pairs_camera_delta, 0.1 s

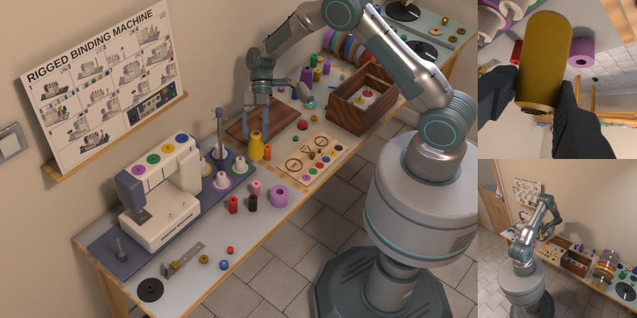R 74 -67 1658, 2 100 -3, 99 -2 -11, 41. Base. Camera 1341, 0 -68 -74

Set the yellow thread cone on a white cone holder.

position x=-56 y=-36 z=+3 rotation rx=+0.5 ry=+6.7 rz=+9.5 grip=-10 | base forward=+0 left=+0 turn_left=+0.0
